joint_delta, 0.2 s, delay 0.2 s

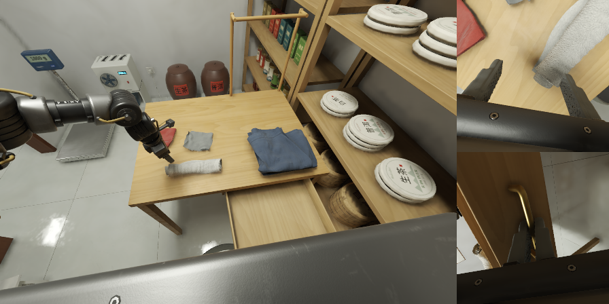R joints -57 14 -22 98 27 16 101, 109 -262 714, 84 0 -54, -54 -1 -84, 8. L joints 89 27 -111 94 -59 -11 91, 574 189 917, 20 -8 -98, -89 -43 -15, 79. Torso joints 817. Base. Head -9 54. Camera 124 -11 1503, 57 -9 -81, -15 -99 0

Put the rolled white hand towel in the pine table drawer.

R496499499496499504505492 L493396488436464566410514 T502 B500500500 E499500
